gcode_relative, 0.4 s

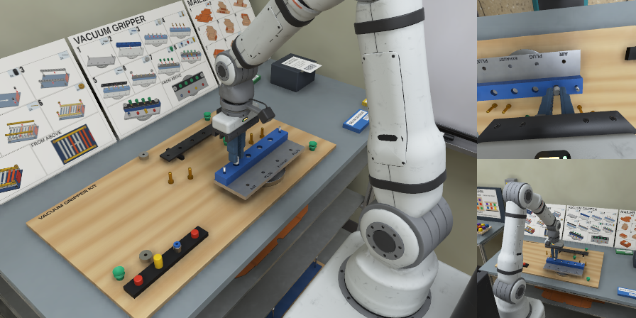R 469 -68 93, 0 0 -100, 0 100 0, 13. Base. Camera -35 549 680, 50 -62 -60, -78 -63 1

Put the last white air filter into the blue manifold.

G91 G1 X0.7 Y-0.8 Z-4.0 A0.0 B0.0 C0.0 S0.2
